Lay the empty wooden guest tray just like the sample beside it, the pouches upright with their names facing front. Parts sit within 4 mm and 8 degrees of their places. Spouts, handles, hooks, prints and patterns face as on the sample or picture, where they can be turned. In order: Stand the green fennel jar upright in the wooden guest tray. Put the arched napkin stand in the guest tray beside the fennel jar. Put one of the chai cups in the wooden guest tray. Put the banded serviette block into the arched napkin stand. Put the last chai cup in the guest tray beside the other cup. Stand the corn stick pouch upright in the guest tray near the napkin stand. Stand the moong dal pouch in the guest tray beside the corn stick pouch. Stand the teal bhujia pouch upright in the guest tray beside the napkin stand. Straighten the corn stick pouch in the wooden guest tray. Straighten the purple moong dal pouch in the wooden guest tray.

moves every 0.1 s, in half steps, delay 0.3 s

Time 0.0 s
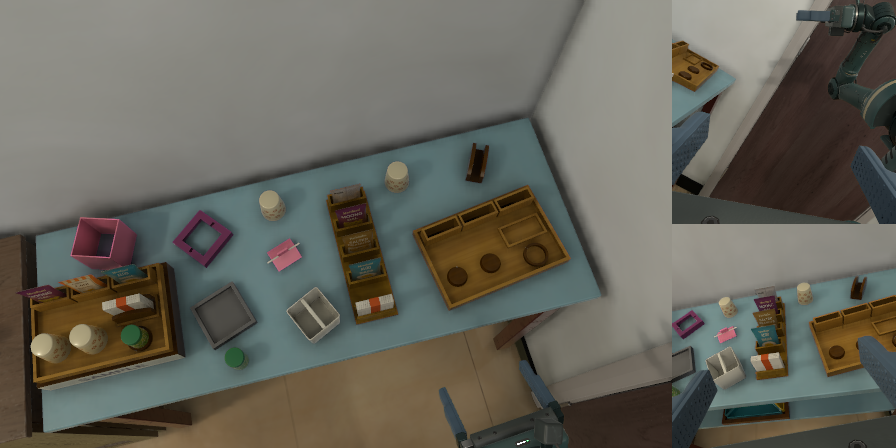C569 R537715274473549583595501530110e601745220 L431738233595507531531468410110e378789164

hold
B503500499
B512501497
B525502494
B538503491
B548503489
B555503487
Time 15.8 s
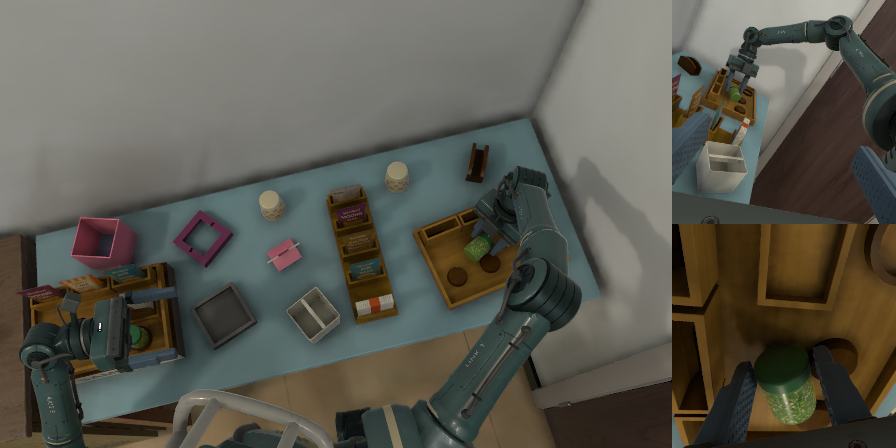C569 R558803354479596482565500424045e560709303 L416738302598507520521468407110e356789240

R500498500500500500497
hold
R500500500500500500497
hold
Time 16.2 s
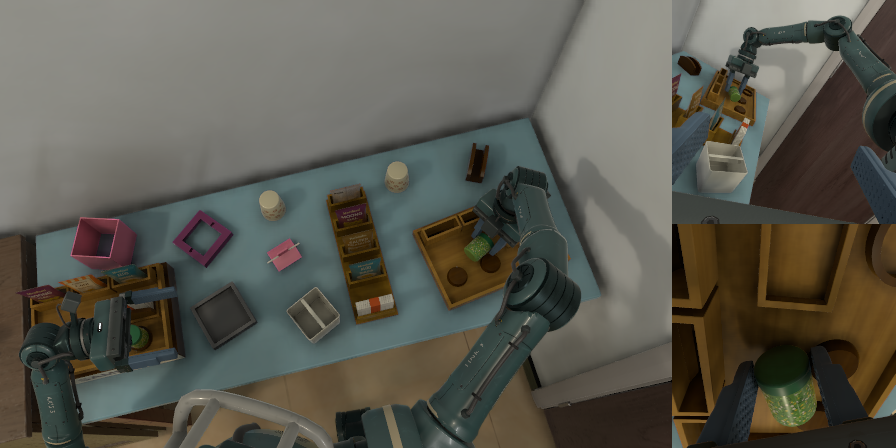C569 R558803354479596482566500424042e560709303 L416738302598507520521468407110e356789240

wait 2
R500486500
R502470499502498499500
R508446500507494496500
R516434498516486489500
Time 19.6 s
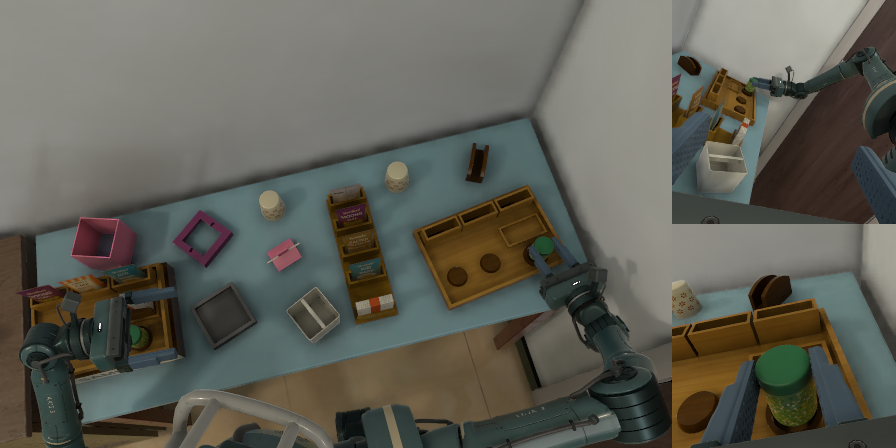C569 R586791350465528589593499537039e585712265 L416738302598507520521468407110e356789240

R500510500
R500510500
R500510500
R500508500
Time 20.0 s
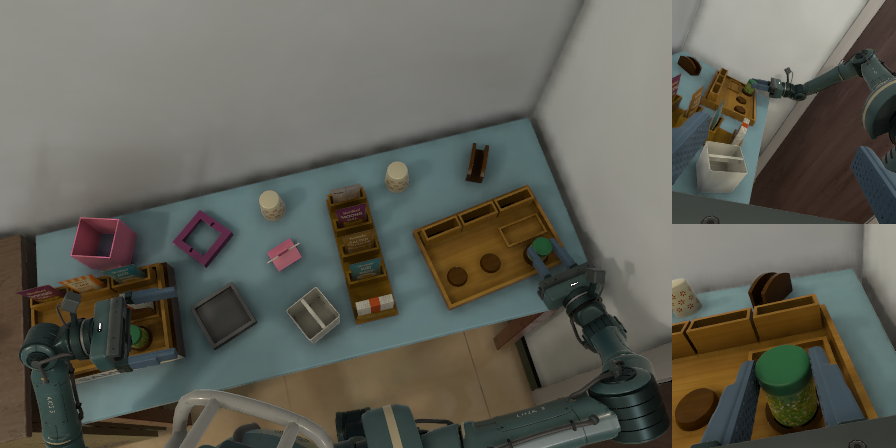C569 R585793350465528589593500537039e585714265 L416738302598507520521468407110e356789240

R500508500
R500506500
R500500500
hold
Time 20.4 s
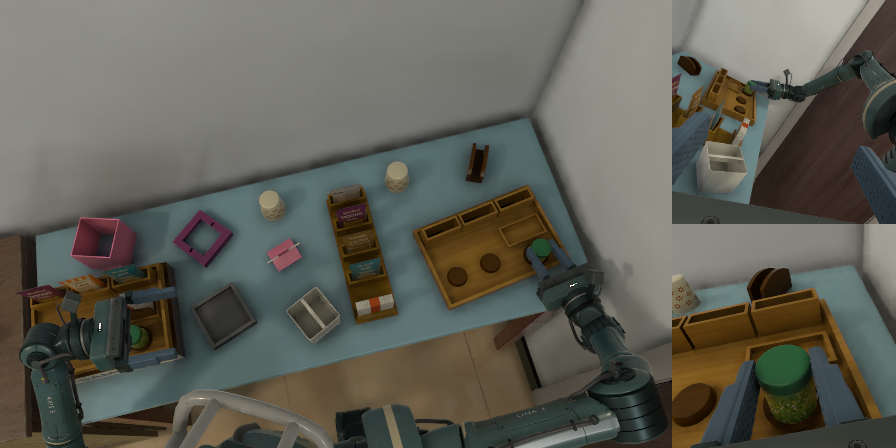C569 R585795350465528589593500537039e586716265 L416738302598507520521468407110e356789240

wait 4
R500500500500500500510
hold
R500500500498500501500
hold
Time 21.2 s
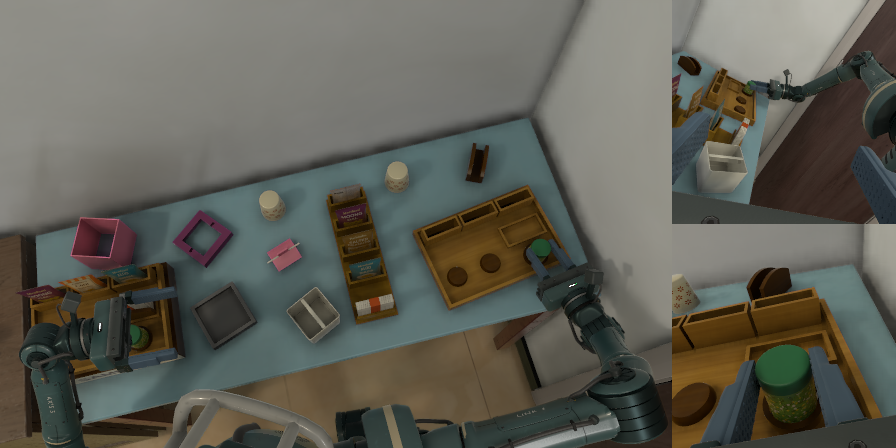C569 R585795350465528589593500537039e586717265 L416738302598507520521468407110e356789240

hold
R500490500
R500478500
R500480500
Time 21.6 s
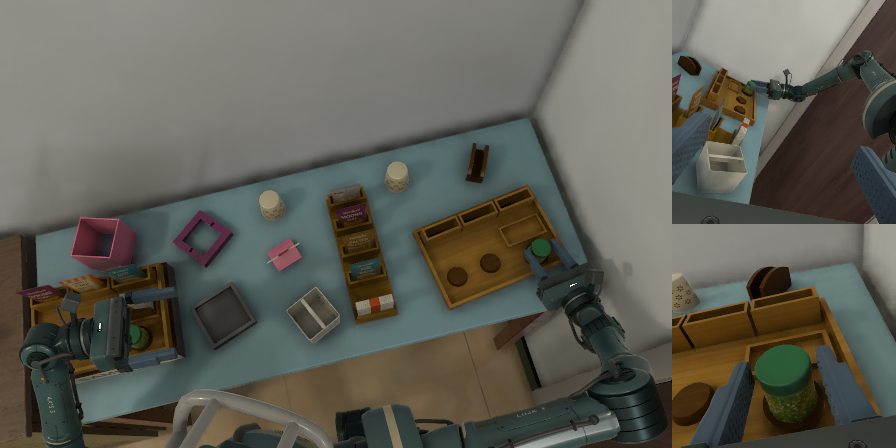C569 R585795350465529589593500537049e586716265 L416738302598507520521468407110e356789240

Re504500484
Re508510477
Re507510479
R500500500e507514481
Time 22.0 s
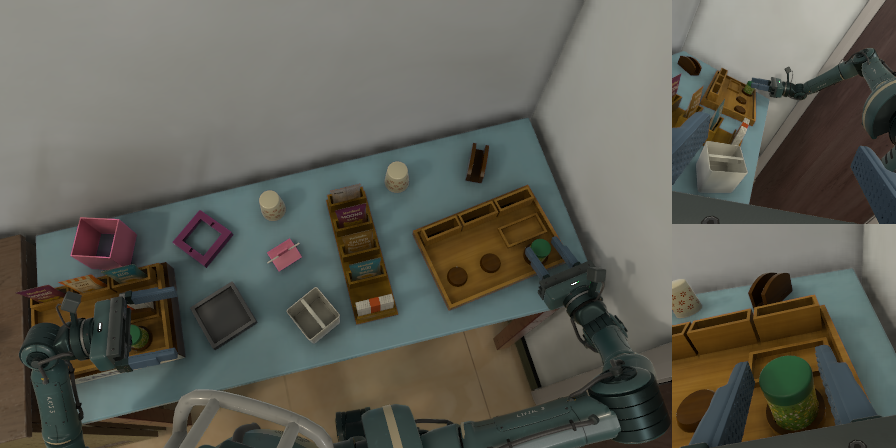C569 R585792350465529589593500536049e585713265 L416738302598507520521468407110e356789240

Re506512484
Re505510482
hold
Re504512486
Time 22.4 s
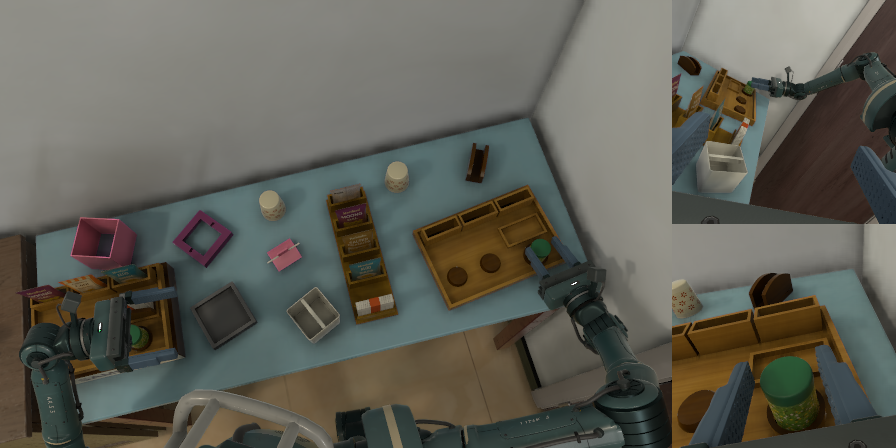C569 R585792350465528589593500537049e587716261 L416738302598507520521468407110e356789240

Re505514482
hold
Re504514486
hold
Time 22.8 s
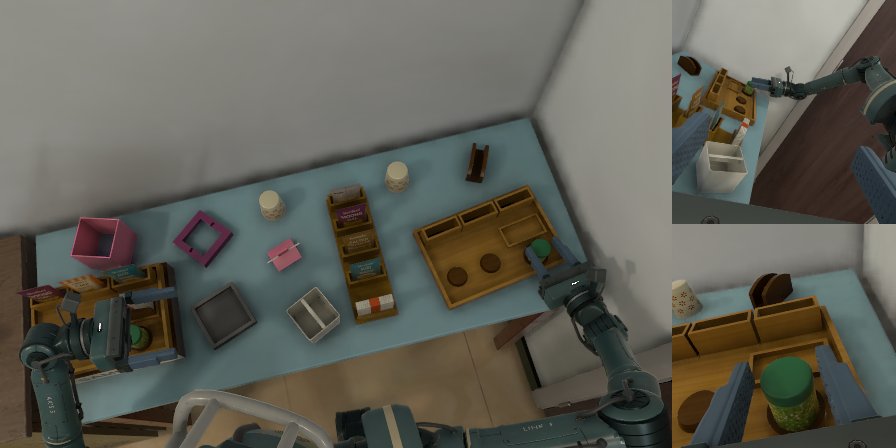C569 R585792350465529589593500537049e587718257 L416738302598507520521468407110e356789240

Re504514484
hold
Re503514482
R499498502500500500503
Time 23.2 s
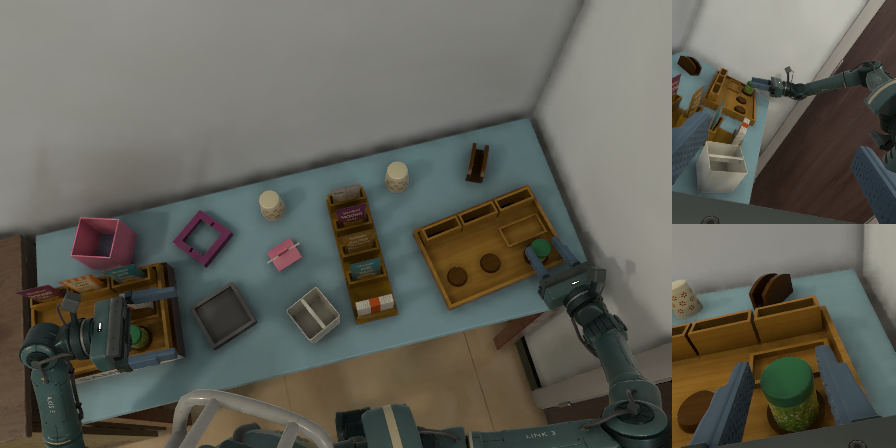C569 R585792350465528589593500537049e588720254 L416738302598507520521468407110e356789240

R491476521496506501500e501502483
R483462542489514499500e501494481
R473470568483520499500
R464490585479526500500
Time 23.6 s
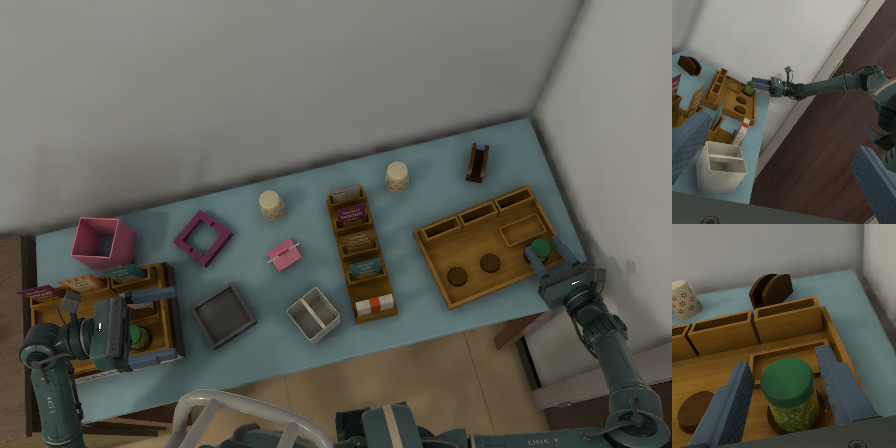C569 R585792350465528589593500537052e589722251 L416738302598507520521468407110e356789240

R460508594477528498500
R459512592475528499500
R461512590475530499500
R461510592477530498500
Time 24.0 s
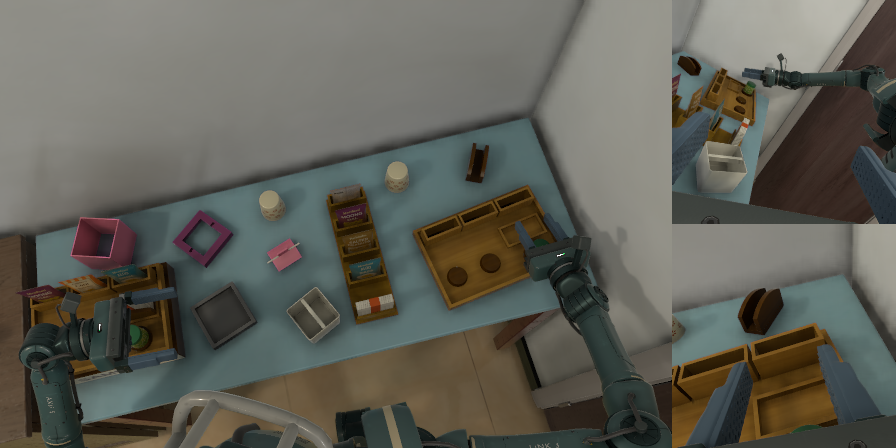C569 R579786364478539589597503523052e589723252 L416738302598507520521468407110e356789240

R464510593476530496500
R463512589477528498500
R463510583477528498500
R466508572479524498500e436514599
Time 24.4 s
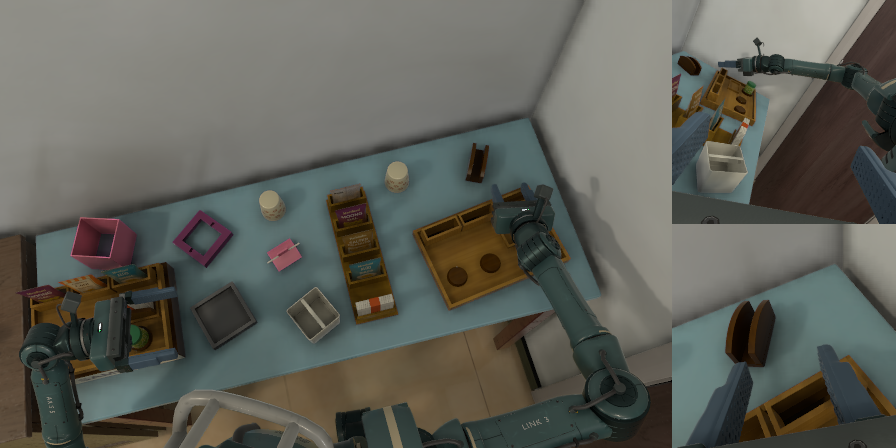C569 R571788381494553585600505504052e585731269 L416738302598507520521468407110e356789240

R475506553485518498500
R486502533493512498500
R496502514
hold
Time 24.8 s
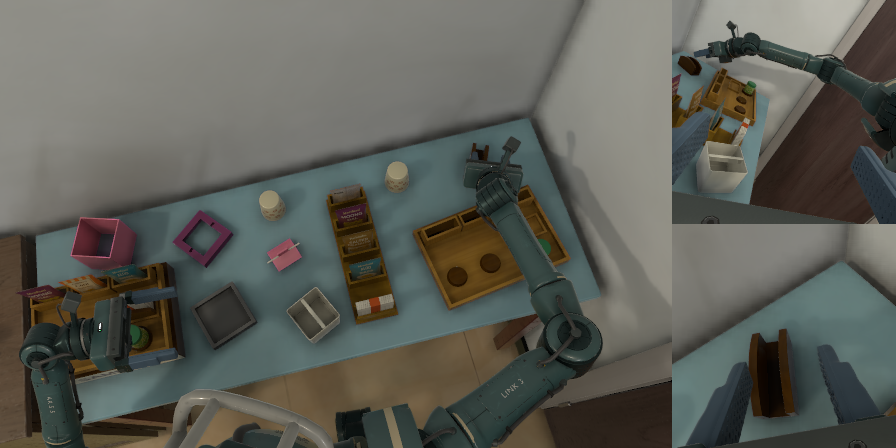C569 R562791402512568572598502481052e573737291 L416738302598507520521468407110e356789240

R502502499498500501500
hold
R500500500500500500500
hold
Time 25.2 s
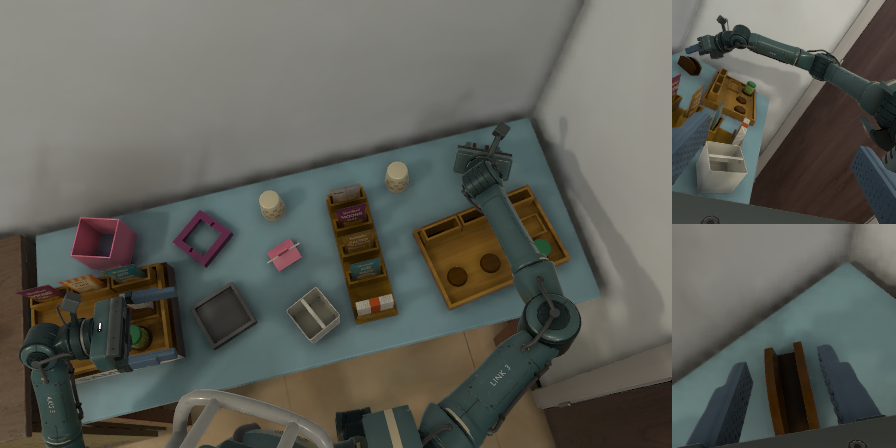C569 R561791406517570569597500476052e569737297 L416738302598507520521468407110e355789240

hold
R499514502500500500497
R497528505
R497542505501500498497
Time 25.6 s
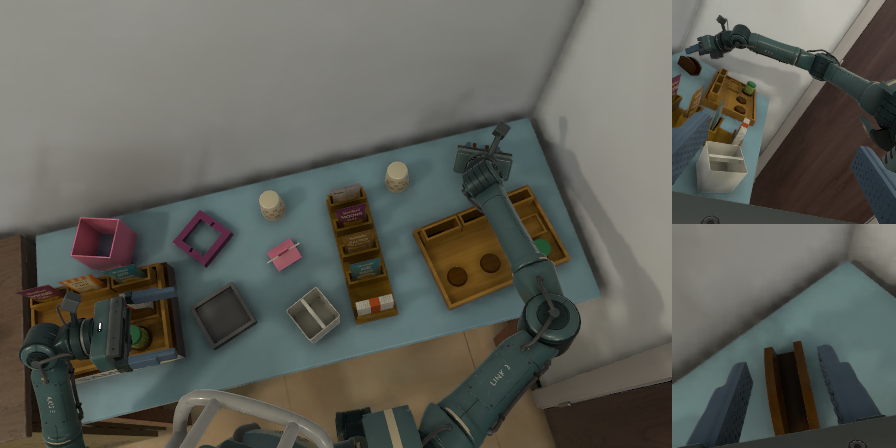C569 R561791406516571569597500476052e569737297 L416738302598507520521468407110e355789240

R499548502501500498497
R500542500500500500497
R499530498500500500497
R498514501500500500497
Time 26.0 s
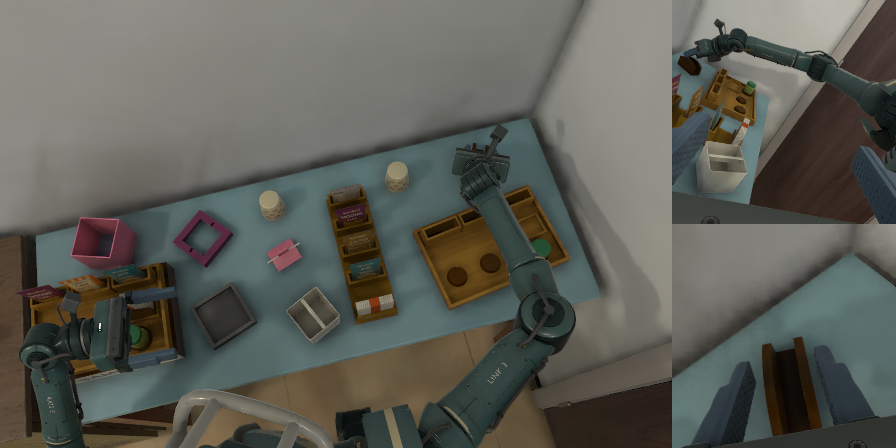C569 R560797407517571569597500476047e567739298 L416738302598507520521468407110e356789240

R500504500
hold
R502498499500500500497
R500500500
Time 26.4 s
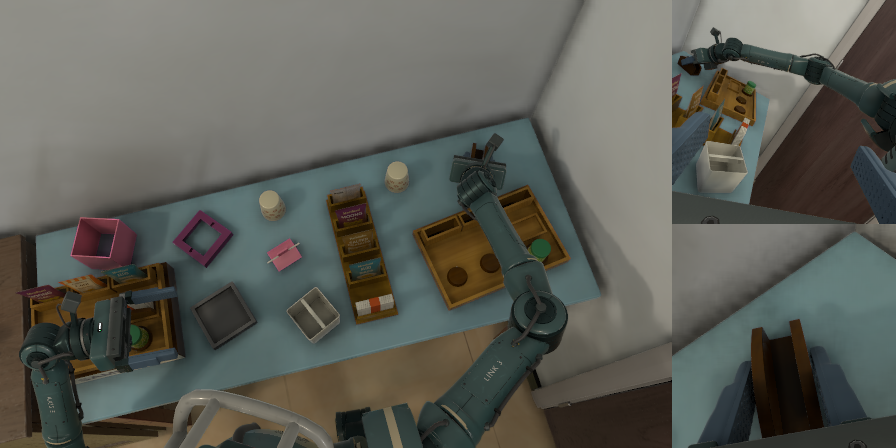C569 R560803407517571569597500476041e566742299 L416738302598507520521468407110e356789240

R500500500500500500497
hold
R500500500500500500497
hold
hold
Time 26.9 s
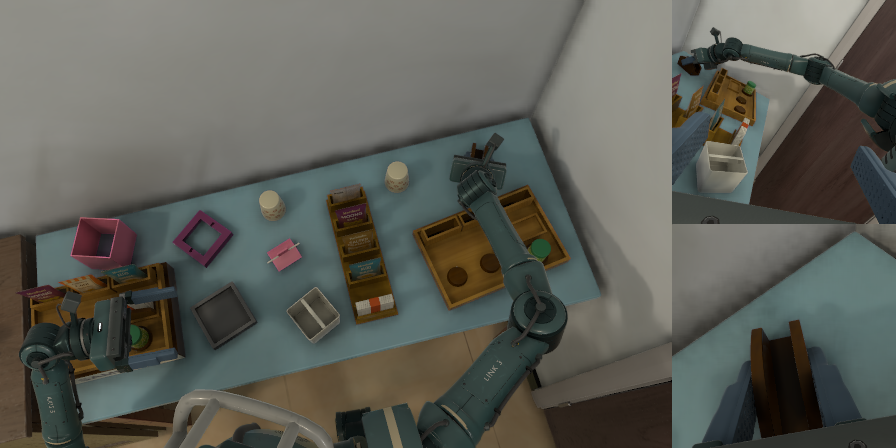C569 R560803407517571569597500476037e566742299 L416738302598507520521468407110e356789240

R500488500
R500472500
R503444495500504500500
R508426485500510500500
R519428465500522500500
R531444448500534500500
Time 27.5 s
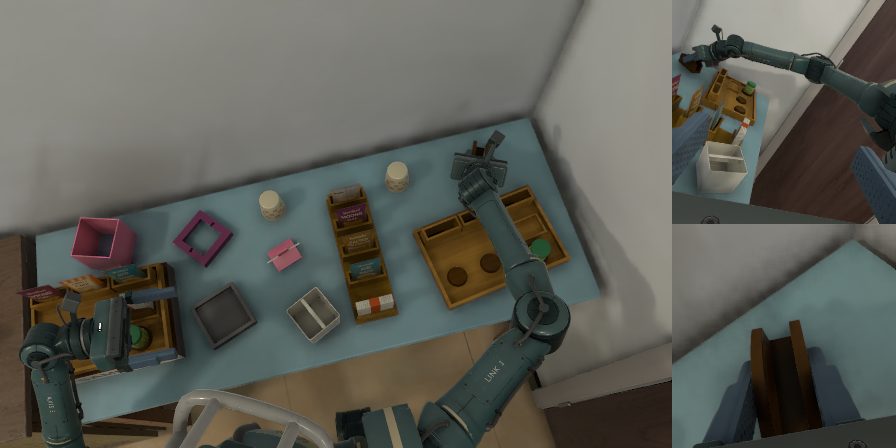C569 R560799407517571569597500476036e566741299 L416738302598507520521468407110e356789240

R537470438500540500500
R536492436500542500500
R535504434500542500500
R537506433500542500500e516492477
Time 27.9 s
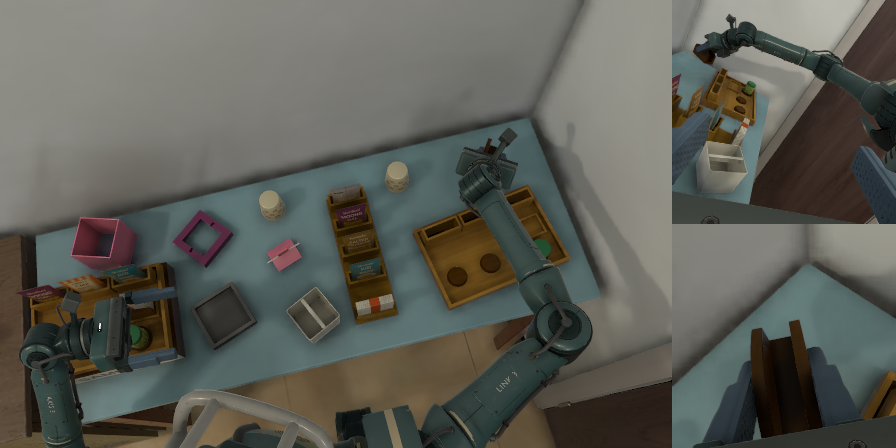C569 R565785398530571564591500458036e572736294 L416738302598507520521468407110e356789240

R537506431500542500500e514490482
R535506432500542500500
R535508432500542500500
R535512432500542500500
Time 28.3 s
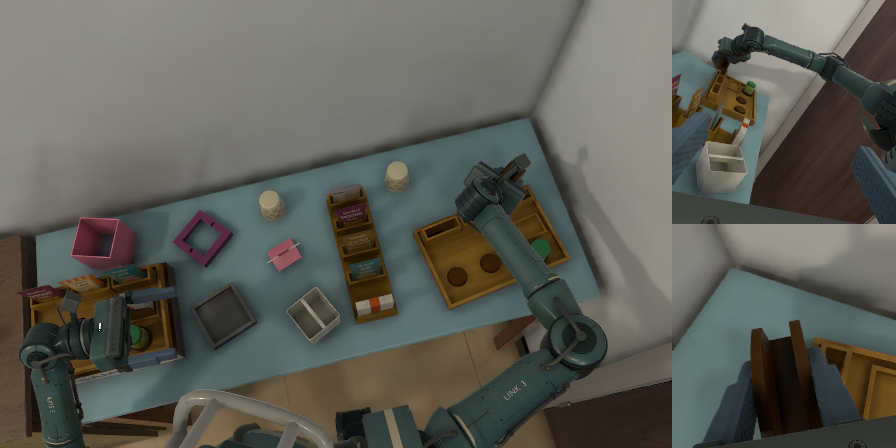C569 R573786384548571552573500432036e576735288 L416738302598507520521468407110e356789240

R530526438500538500500
R525540447498532501500
R516540468498520501500
R507532488
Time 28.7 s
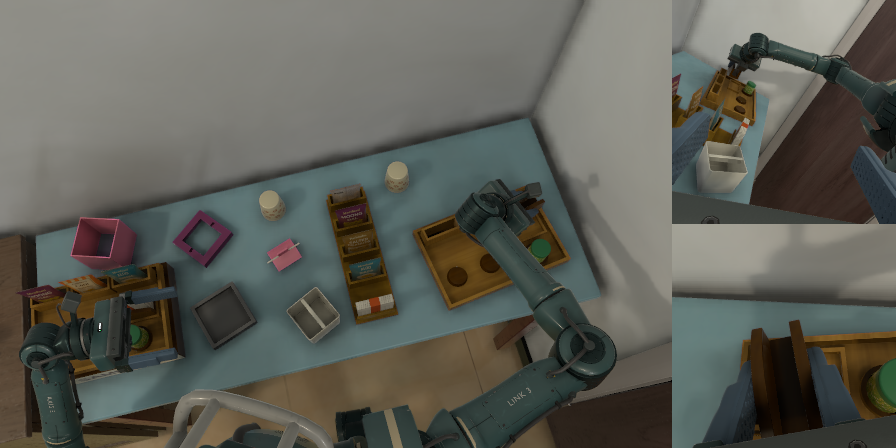C569 R581788369562570535548501412036e579734284 L416738302598507520521468407110e355789240

R499518498500502500500
hold
hold
hold
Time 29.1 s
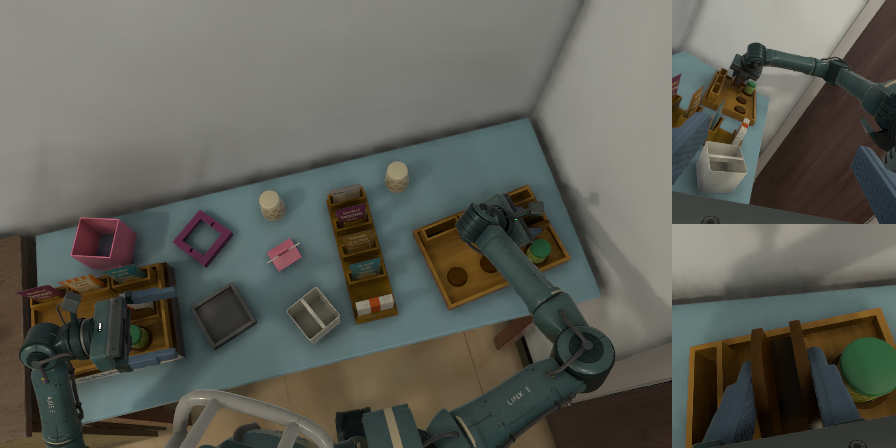C569 R584796363565571526537500407036e579736284 L416738302598507520521468407110e355789240

R501502502
R499504502
R498506501499500498500
R499506502
R499508502500502500500
R498508501
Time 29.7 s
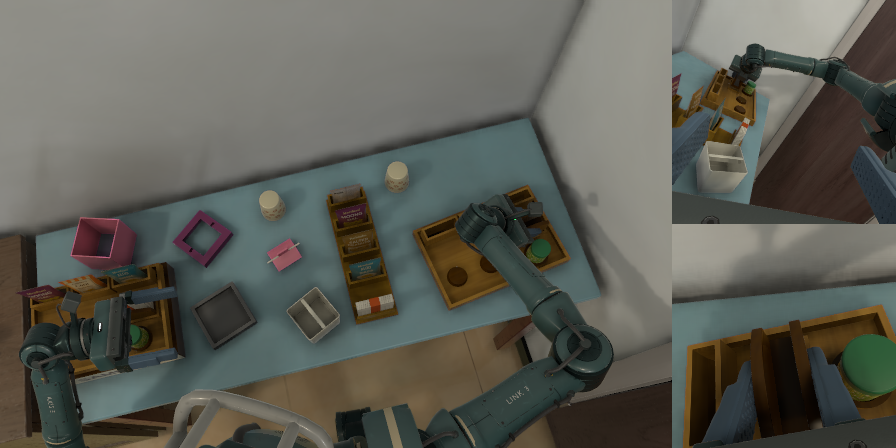C569 R583796363565571526537500407036e578736284 L416738302598507520521468407110e355789240

R500508500
R502508499
R500510500
R500500500
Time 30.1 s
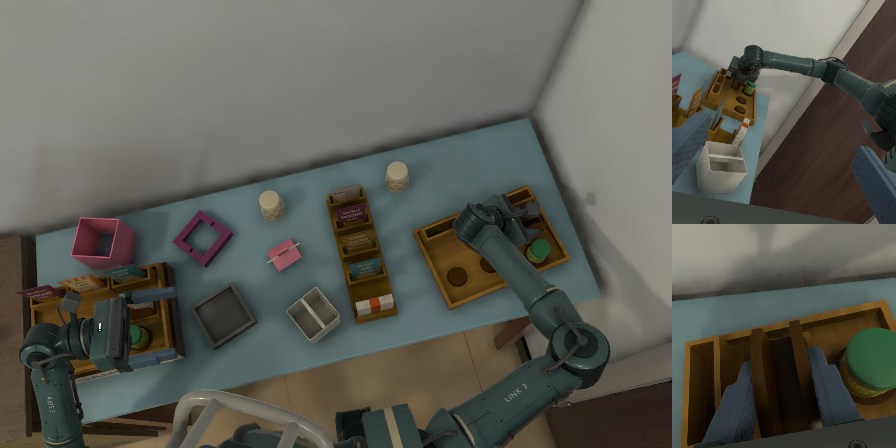C569 R583798364566571526536500407036e578737285 L416738302598507520521468407110e355789240

hold
hold
hold
hold
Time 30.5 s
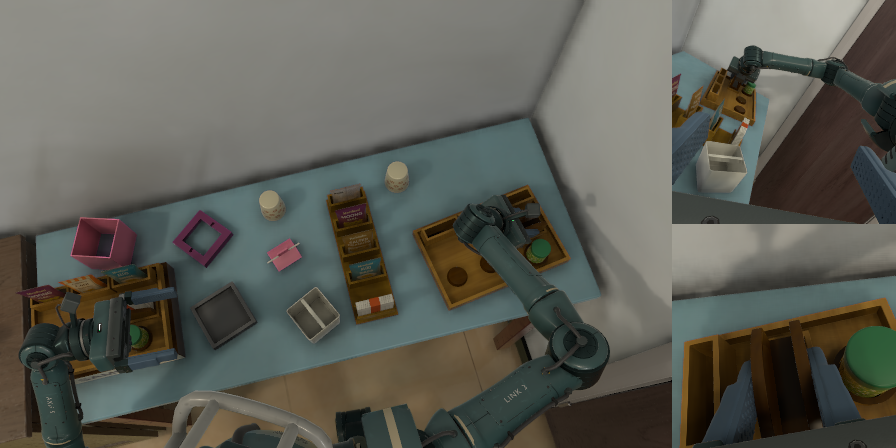C569 R583798364566571526536501407036e578737285 L416738302598507520521468407110e355789240

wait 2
R502498499
hold
R502502499
R499506498
R499508498500498500500
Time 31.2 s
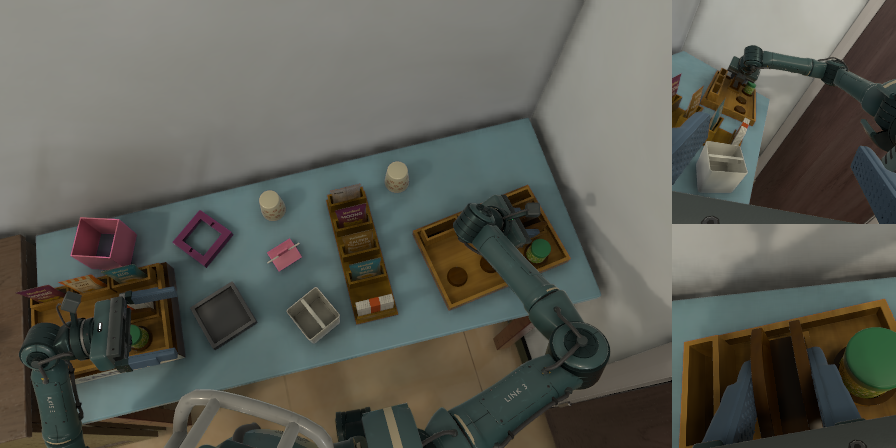C569 R583798364566571526536500407036e578737285 L416738302598507520521468407110e355789240

R500508500
R502508499
R500508500
R500506500
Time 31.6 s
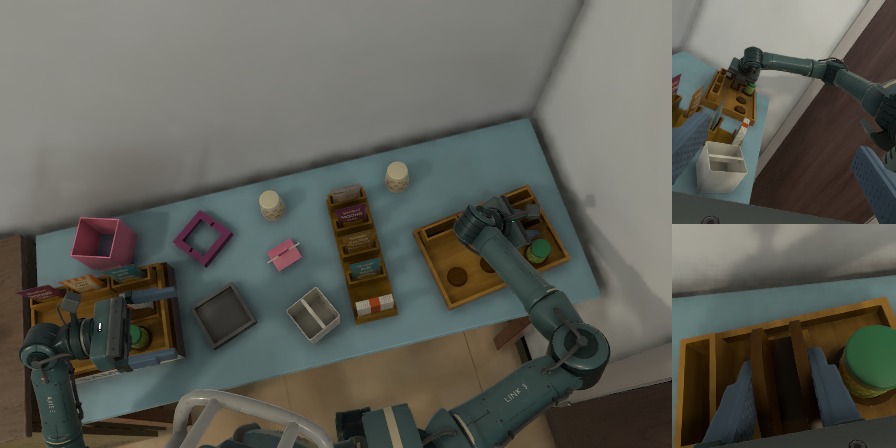C569 R583799364566571526537500407036e578737285 L416738302598507520521468407110e355789240

R500506500
R500500500
hold
hold
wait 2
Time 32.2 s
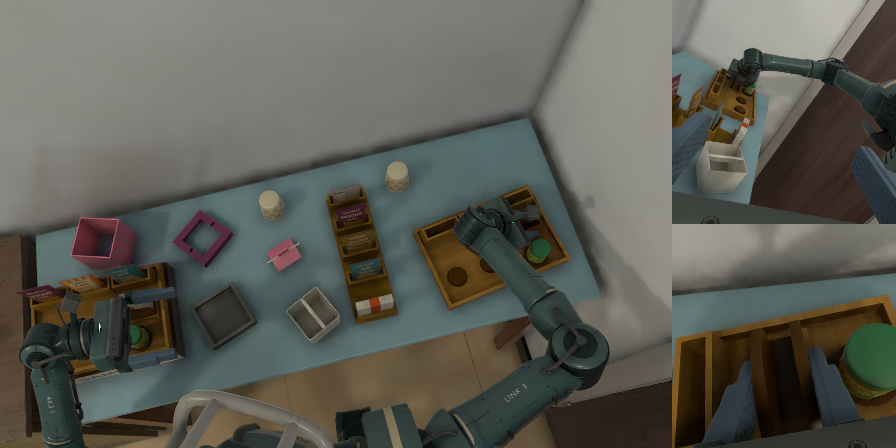C569 R583800363566571526537500407036e578737285 L416738302598507520521468407110e355789240

hold
R500500500500500500510
hold
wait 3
R500492500
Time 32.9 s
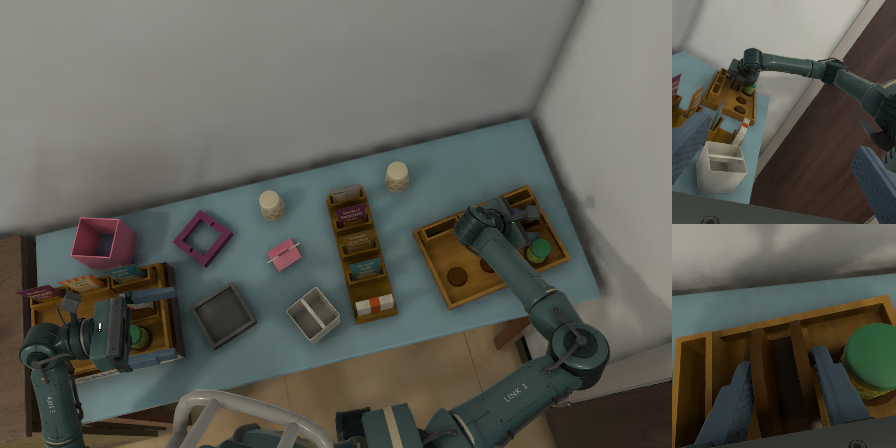C569 R583800364566571526537500407046e578737285 L416738302598507520521468407110e355789240

R498478501
R496454501
R492430502500500500519
R464422506500496500500
R429428512500490500500
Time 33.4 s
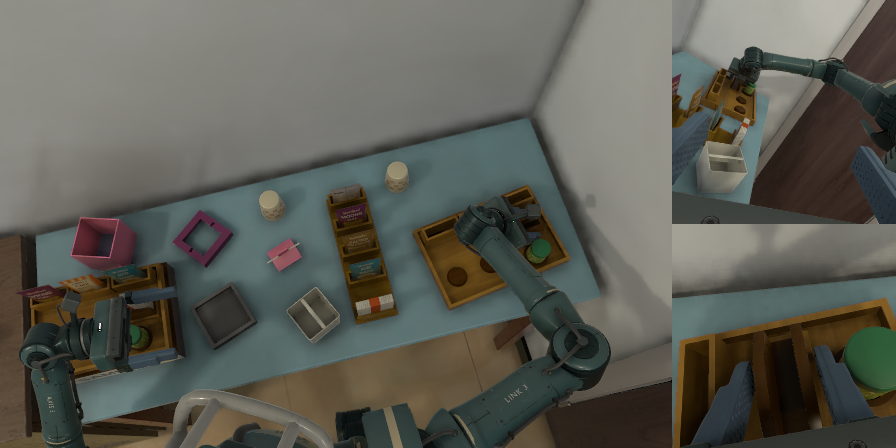C569 R583799364566571526537500407046e578737285 L416738302598507520521468407110e355789240

R399448516500484500500
R383474518500482500500
R376492518500482500500
R374496519500482500500e452504559
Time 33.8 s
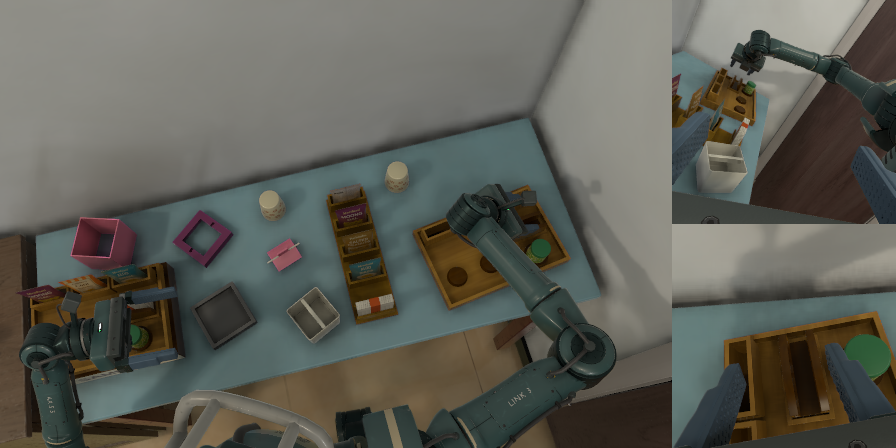C569 R575783365565571529540501408065e578734285 L417738302598507520521468407110e355789240

R372496519500482500500e444504561
R372494519500482500500e441506558
R374496519501482502500e437508555
R376496518500482500500e428502555
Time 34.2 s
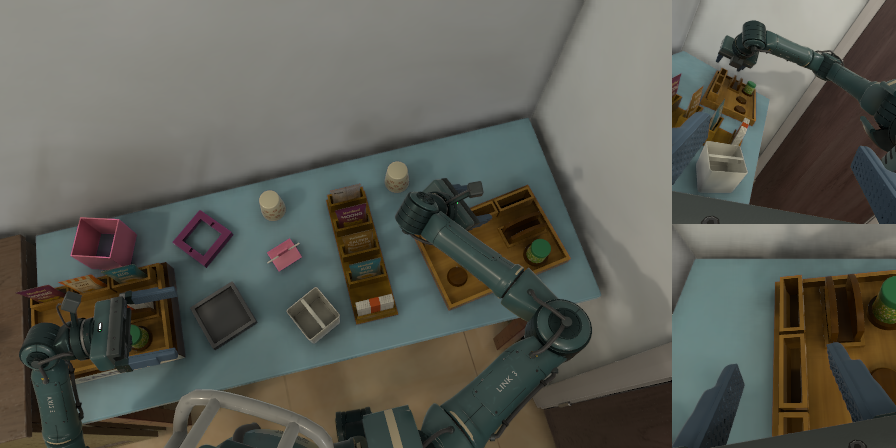C569 R549779368560571537552500415065e570735296 L417738302598507520521468407110e355789240

R374496519498482501500e423494553
R374494519500480500500e417486550
R374494517501480502500e413476545
R374496517500482500500e413478537
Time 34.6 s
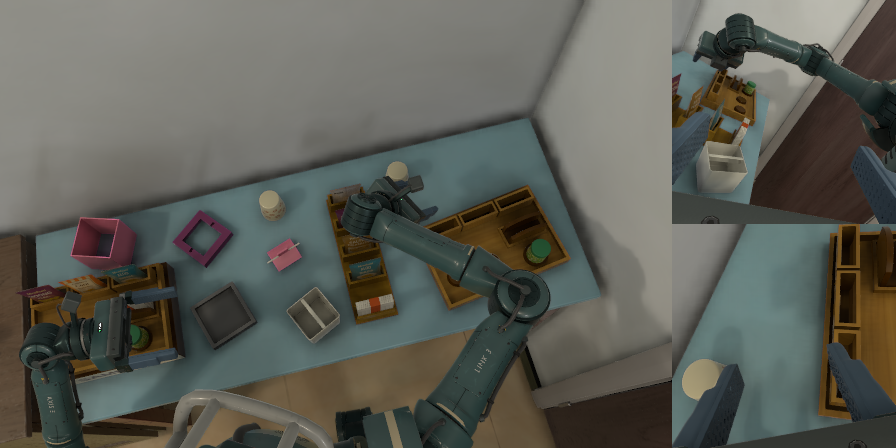C569 R522778372554571545564501423065e556736309 L417738302598507520521468407110e355789240

R374494519500482500500e403482533
R374496517501480502500e405494525 Le501500498
R374494517501480502500
R374494517500482500500
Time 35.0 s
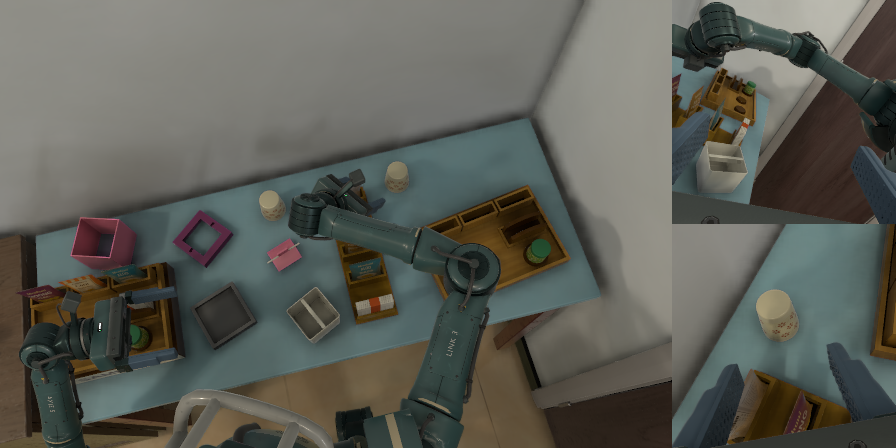C569 R494777376548571552574500432065e537732318 L416738302598507520521468407110e355789240

R376506516500482500500
R376514516501480502500
R402534513501484502500
R434554508500490500500
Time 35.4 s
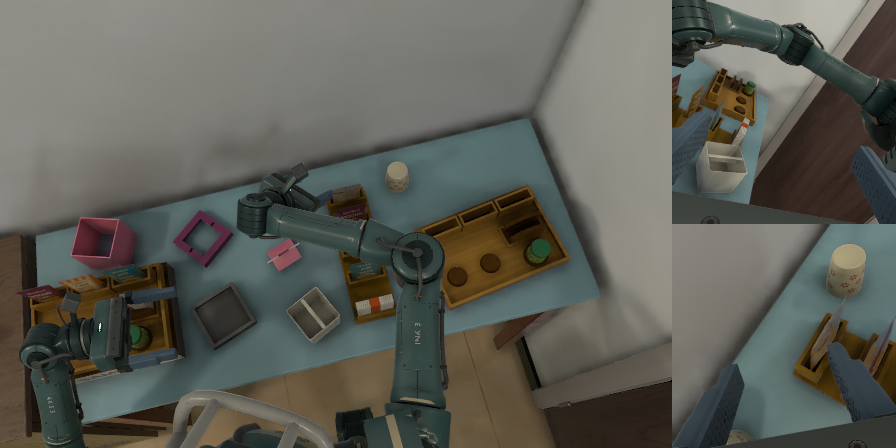C569 R467775380540571558582500443065e515731323 L417738302598507520521468407110e356789240

R466558505500494500500
R488542503
R500522500
R500508500
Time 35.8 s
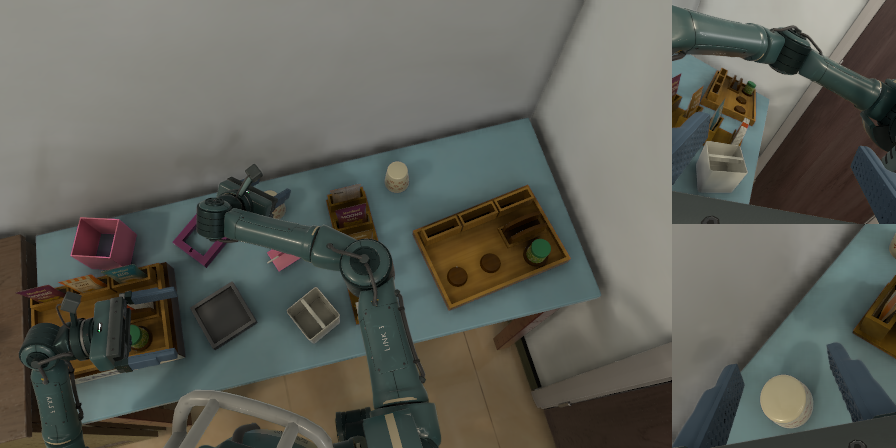C569 R446780382534571562588500452065e496735321 L416738302598507520521468407110e356789240

hold
hold
R498514501502500499497
R497528503
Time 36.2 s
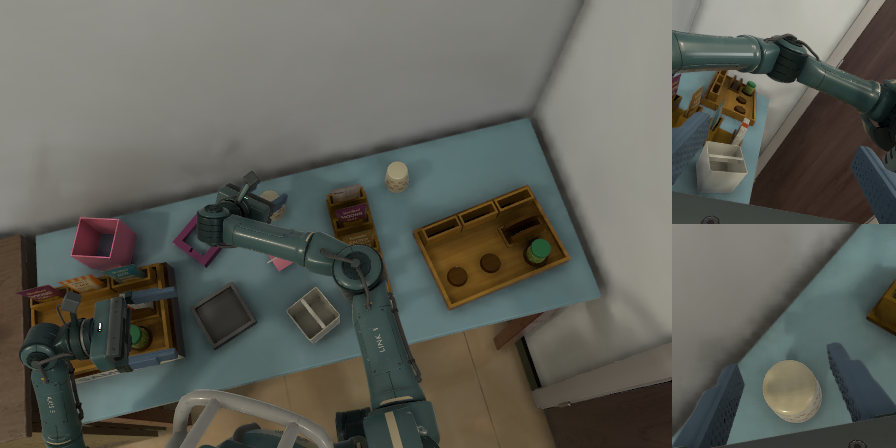C569 R443788383533571562589500453065e494738320 L416738302598507520521468407110e356789240

R497542503499498498497
R499548502
R500542500500500500497
R499528498
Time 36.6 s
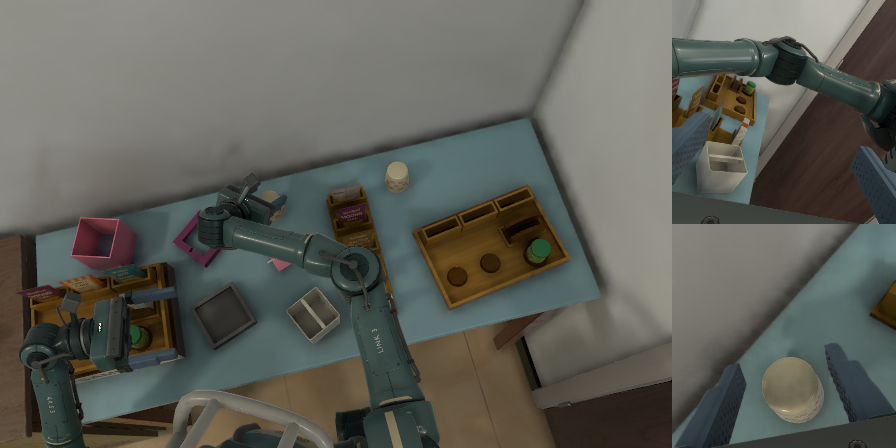C569 R443791383533571563589500453062e493740320 L416738302598507520521468407110e356789240

R499514498
hold
hold
R502500499500500500497
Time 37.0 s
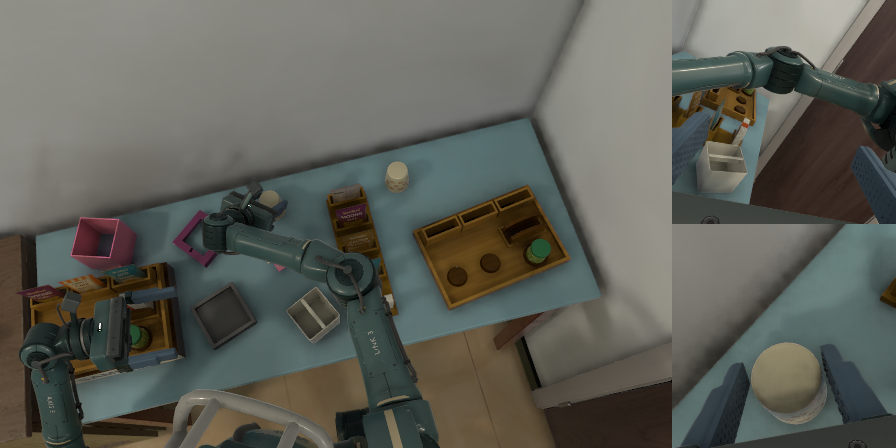C569 R443800383533571563589500454056e491744318 L416738302598507520521468407110e356789240

hold
R501500502500500500497
hold
R498500501500500500497
